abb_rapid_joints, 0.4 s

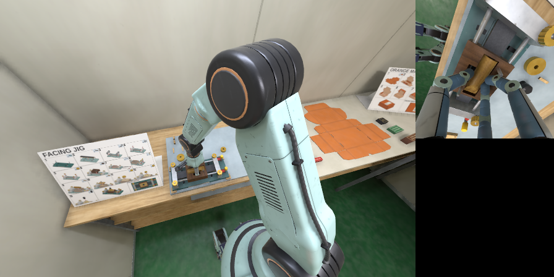R joints -25 28 121 -9 23 33, 374 176 75, 4 0 -100, 100 0 4, 17, tips 0 -31 150, 7 5 147, -7 5 147. Torso joints 290. Base. Camera 44 192 734, 59 -15 -79, -24 -97 0
MoveAbsJ [-24.5,28.2,120.8,-9.4,22.7,33.0], vmax, fine, tool0;
g_MoveTo 16.6;
Set_thumb [0.0,-31.5,149.8];
Set_index [6.7,5.1,146.7];
Set_middle [-7.4,5.1,146.8];
Set_torso [290.2];
Set_base [0.0,0.0,0.0];

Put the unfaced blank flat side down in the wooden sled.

MoveAbsJ [-24.5,28.7,120.8,-9.6,22.2,33.2], vmax, fine, tool0;
g_MoveTo 2.0;
Set_thumb [0.0,-28.9,147.7];
Set_index [5.0,0.2,144.9];
Set_middle [-5.8,0.4,145.0];
Set_base [-0.1,0.1,0.0];
